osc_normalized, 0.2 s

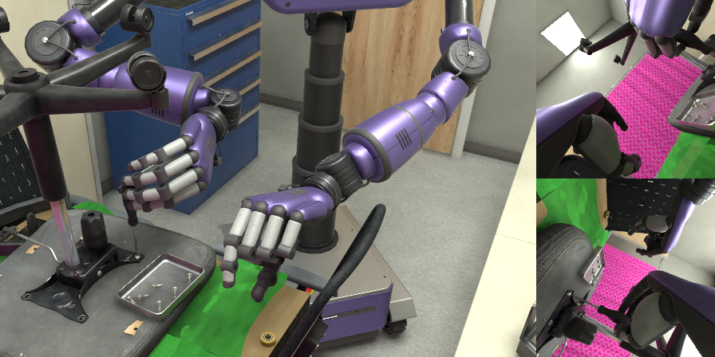R 540 -652 910, 19 -96 -21, 98 19 6, 26, tips 27 56 218, 37 107 219, 7 109 219, -21 102 213, -48 106 191. L 811 -475 846, 55 -51 -66, -27 64 -72, 45, tips 27 -33 218, 27 -132 220, 11 -76 130, -17 -71 116, -37 -68 104. Camera 1647 -705 1605, -81 26 -52, 29 96 2

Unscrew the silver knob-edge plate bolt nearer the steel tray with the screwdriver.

[0.000, -0.001, -0.015, 0.000, 0.000, 0.000, 0.86, 0.000, 0.000, 0.000, 0.000, 0.000, 0.000, 0.000, 0.000, 0.000, 0.000, 0.000, 0.000, 0.000, 0.000, 0.000, 0.000, 0.000, 0.000, 0.000, 0.000, 0.000, 0.47, 0.000, 0.000, 0.000, 0.000, 0.000, 0.000, 0.000, 0.000, 0.000, 0.000, 0.000, 0.000, 0.000, 0.000, 0.000]
